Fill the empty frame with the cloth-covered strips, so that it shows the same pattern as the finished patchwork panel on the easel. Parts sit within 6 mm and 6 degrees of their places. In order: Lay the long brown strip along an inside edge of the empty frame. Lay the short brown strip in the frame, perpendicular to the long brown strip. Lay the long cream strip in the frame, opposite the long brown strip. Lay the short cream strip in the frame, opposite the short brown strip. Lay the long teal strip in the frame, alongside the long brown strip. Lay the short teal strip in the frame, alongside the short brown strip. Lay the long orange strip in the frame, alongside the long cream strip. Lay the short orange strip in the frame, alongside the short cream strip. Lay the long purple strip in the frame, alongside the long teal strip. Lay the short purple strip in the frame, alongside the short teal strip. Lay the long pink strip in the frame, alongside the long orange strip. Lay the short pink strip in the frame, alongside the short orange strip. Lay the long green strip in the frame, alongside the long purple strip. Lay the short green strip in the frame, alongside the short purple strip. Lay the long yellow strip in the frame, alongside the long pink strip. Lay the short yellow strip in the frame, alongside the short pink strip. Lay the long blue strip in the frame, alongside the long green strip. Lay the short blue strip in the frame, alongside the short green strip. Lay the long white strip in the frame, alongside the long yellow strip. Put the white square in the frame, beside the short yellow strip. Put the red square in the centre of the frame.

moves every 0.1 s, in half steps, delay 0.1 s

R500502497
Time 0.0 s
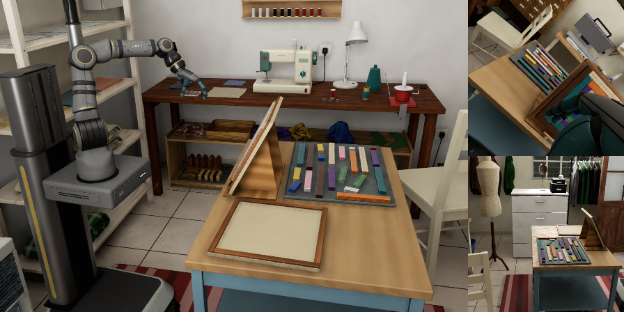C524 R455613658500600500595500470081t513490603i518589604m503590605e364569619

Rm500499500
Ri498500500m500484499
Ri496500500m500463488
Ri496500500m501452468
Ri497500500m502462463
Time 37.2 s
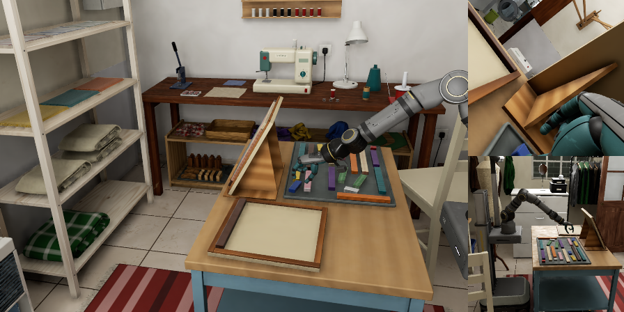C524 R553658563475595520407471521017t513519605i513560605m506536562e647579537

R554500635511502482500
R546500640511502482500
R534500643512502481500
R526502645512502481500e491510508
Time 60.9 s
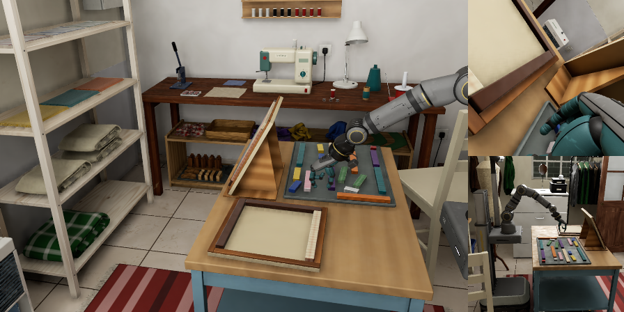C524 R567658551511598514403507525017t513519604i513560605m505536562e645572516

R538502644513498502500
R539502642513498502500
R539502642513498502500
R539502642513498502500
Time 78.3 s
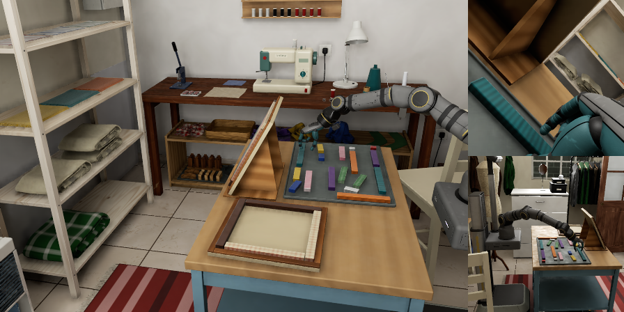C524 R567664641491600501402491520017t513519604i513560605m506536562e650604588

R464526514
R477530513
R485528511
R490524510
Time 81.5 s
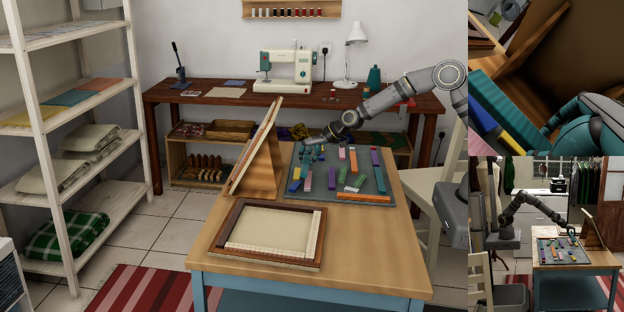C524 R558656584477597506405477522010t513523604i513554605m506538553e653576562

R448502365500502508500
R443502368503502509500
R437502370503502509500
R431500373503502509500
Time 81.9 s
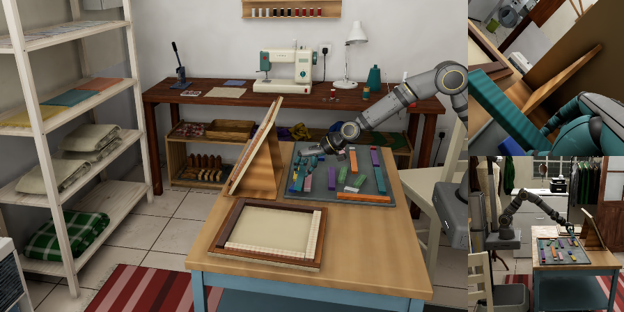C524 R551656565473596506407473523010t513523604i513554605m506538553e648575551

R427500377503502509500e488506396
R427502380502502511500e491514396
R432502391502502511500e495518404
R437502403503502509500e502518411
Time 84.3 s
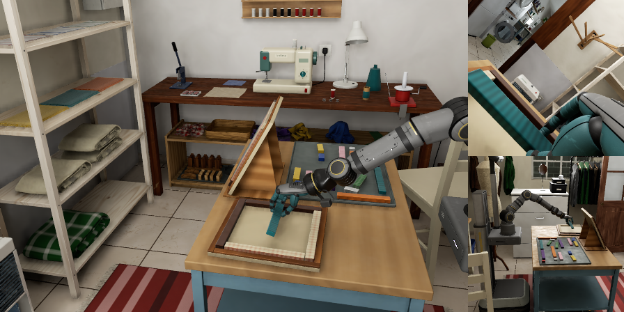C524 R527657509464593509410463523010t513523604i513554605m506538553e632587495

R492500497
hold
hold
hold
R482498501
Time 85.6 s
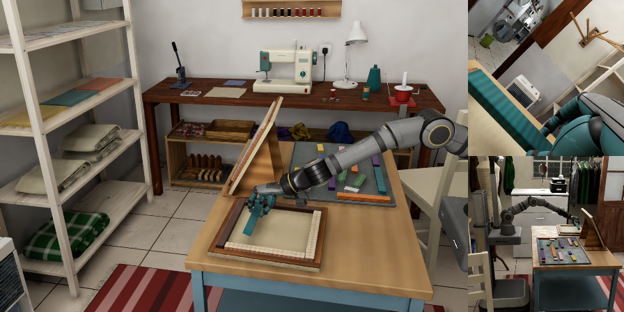C524 R510659512464593507410464525010t513523604i513554605m506538553e621599509

R447524508499500501500
R465522503
R475518499
R479514498
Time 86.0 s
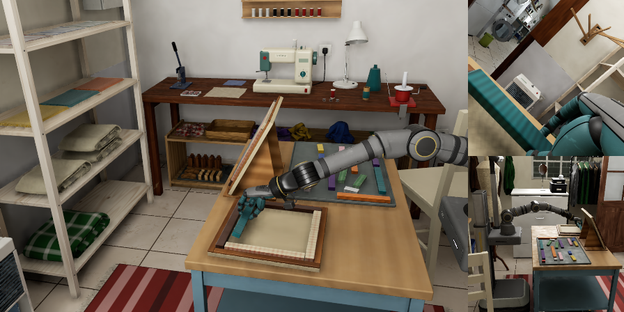C524 R504663513464593507410464526010t513523604i513554605m506538553e617610513

R482514498
R483510502
R484510504
R484512504503498500500
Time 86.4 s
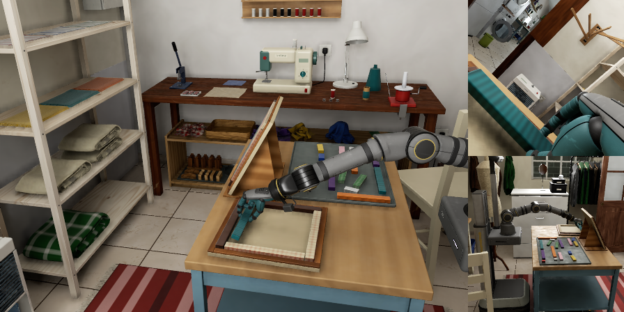C524 R504665514464593507410463525010t513523604i513554605m506538553e616612513

R483518499
R482520495506498500500
R483520494506500497500t500510498i501491498
Rt500503499i500497499
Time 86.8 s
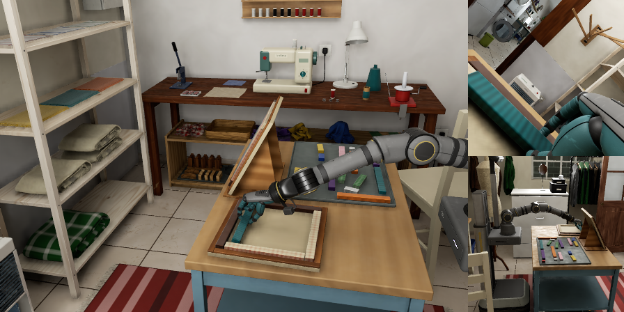C524 R504667514464593508410463524010t513523604i513554605m506538553e616613513

R482508495t500499500i500501500
Rt500499500i500501500
Rt500498500i500501500
Rt500497500i500502500
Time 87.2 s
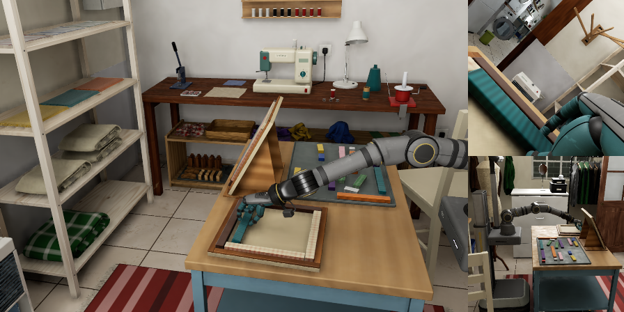C524 R504668514465593510410463524012t513522604i512556605m506538553e616614512

Rt500496500
hold
Rt501495501
Rt501495501
R483502497t501494501
R482498498
R479496498501500501500t501493501
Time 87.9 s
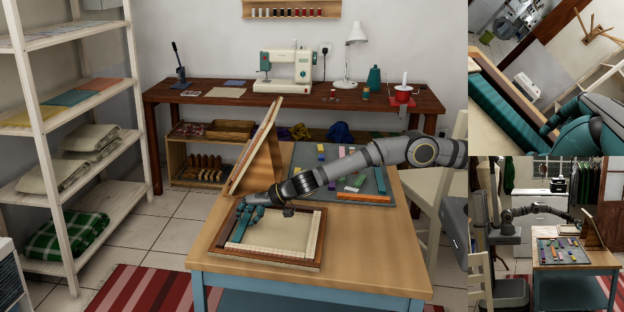C524 R504668514465593510410463524014t513521604i512558605m506538553e616614512

R470496500504500513500
R463496501508498526500
R460496501507498529500
R460498501505498523500t501500500
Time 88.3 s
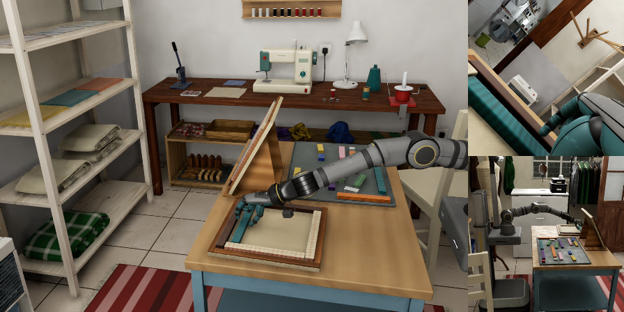C524 R502667514457590512413456523021t513514604i512558605m506538553e616614507

R463498501t500502500
hold
Rt499503500
Rt499503500
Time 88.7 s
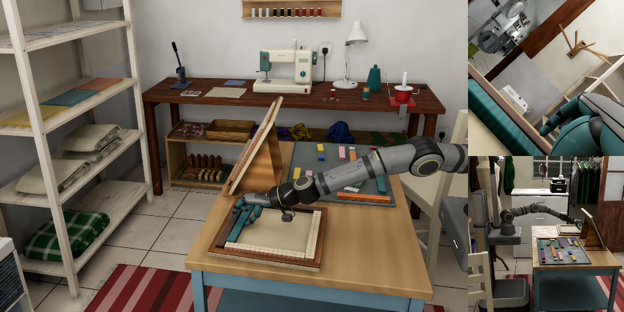C524 R500666515450586513417449522020t514515605i512558605m506538553e616616504

hold
hold
R476502498
hold
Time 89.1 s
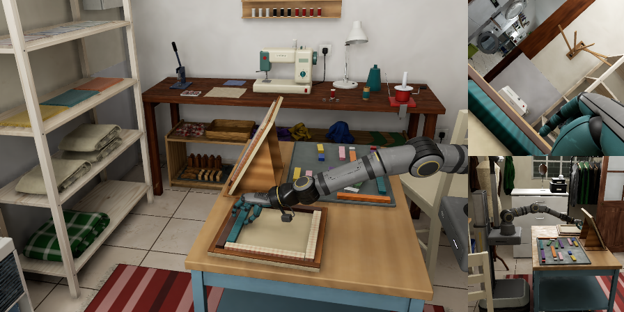C524 R500666515450586513417448522018t513518605i512558605m506538553e616617504

R480500496
R486498494501500499500t500501500
R492486494500500497500
R493472498t500501500i500502500m500499504
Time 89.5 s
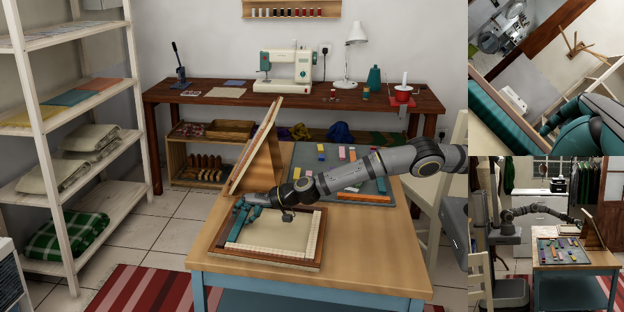C524 R501666514450586513417449522017t513518605i512558605m506538553e617615502

R498462507497498497500m500499506e526426481
R516468523493500493500m500499506e531410493
R533476532492500491500m499500505e538392517
R551482540489500488500
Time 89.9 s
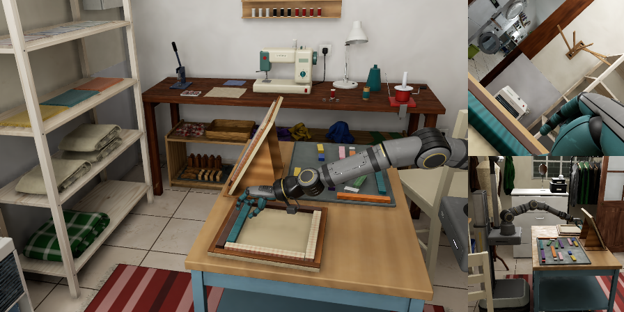C524 R505661517452587511416450523017t513519605i512560605m506536559e618609501

R575486548486496488500
R600488558483494488500m500500502
R615488562482492489500
R622488564481490491500
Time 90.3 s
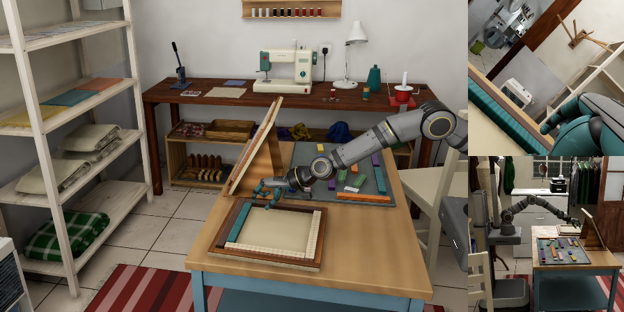C524 R519660526458590504413458526017t513519605i512560605m505536562e624594513

R625492567481490491500
R625496570479490489500
R623498571479492489500
R622498573479492489500
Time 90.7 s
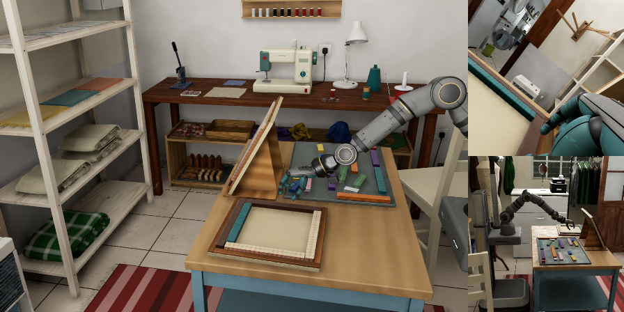C524 R540659536462592493410465525017t513519605i512560605m505536562e638581533

R622498575479492489500
R622498578479492489500
R622498578479492489500
R622496578481494491500
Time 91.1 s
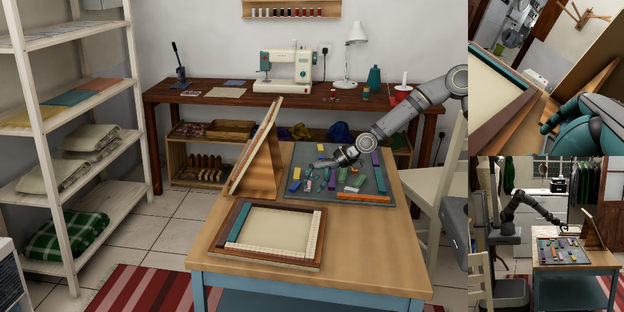C524 R561659547469593481407474525017t513519605i512560605m505536562e656579550

R623496580481494491500
R623496580481494491500e685544547
R624496581481492491500e679550528
R623496580481492491500
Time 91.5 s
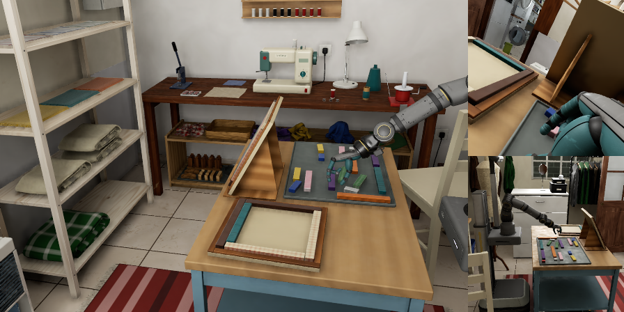C524 R582659559475592470405482525017t513519605i512560605m505536562e680584562

R623498580481492491500
R623502580481492491500
R624506581479492489500
R620510577481494491500
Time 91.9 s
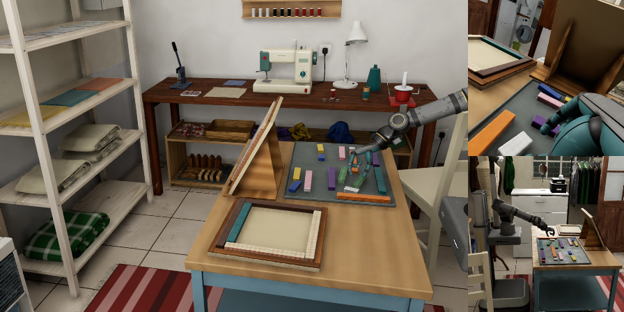C524 R605659572483589459403492522017t513519605i512560605m505536562e703594565

R608516569482494492500
R588522557485496492500
R561526542489496494500
R536526527
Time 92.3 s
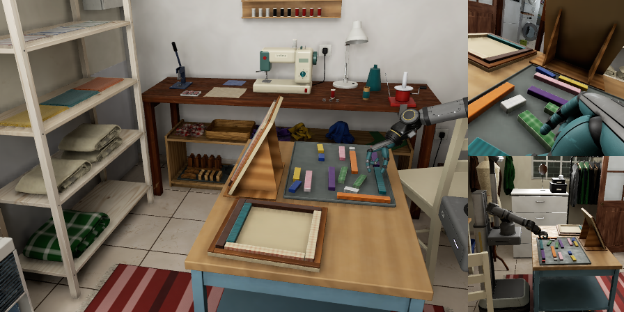C524 R620661580488586451402497520017t513519605i512560605m505536562e711598564

R516518515496498498500
hold
hold
R497504503
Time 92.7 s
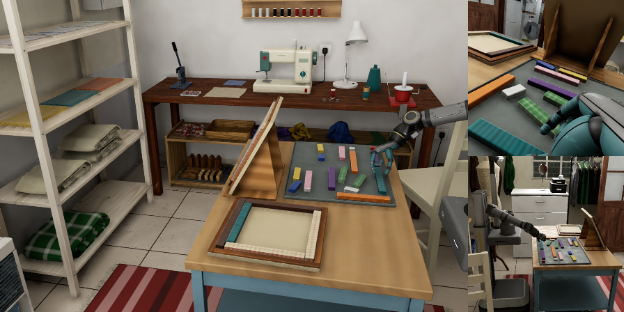C524 R624664582489585449402499519017t513519605i512560605m505536562e712601564

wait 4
R498502504
hold
hold
hold
R496516501
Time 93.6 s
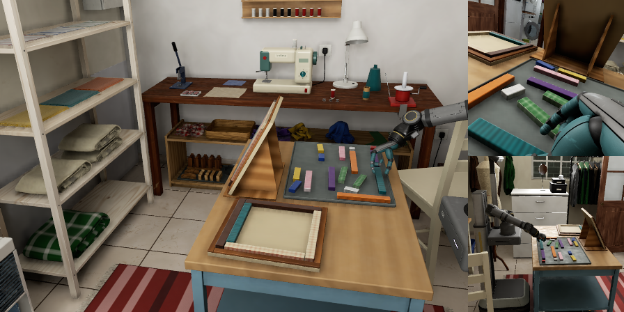C524 R624664583489585449402499519017t513519605i512560605m505536562e712601564

R497528500499502501500
R497534500
R499534501
R499530501
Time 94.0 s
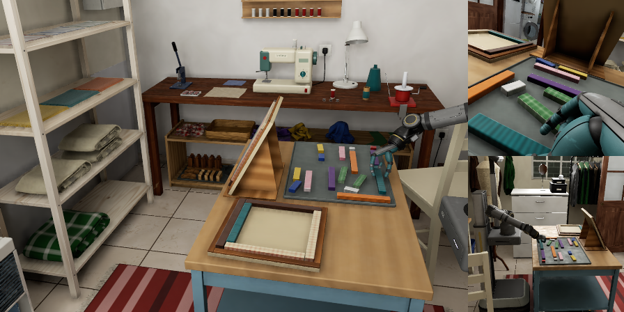C524 R624668583488585448402498520017t513519605i512560605m505536562e712603565

R497524503
hold
R497510503
hold
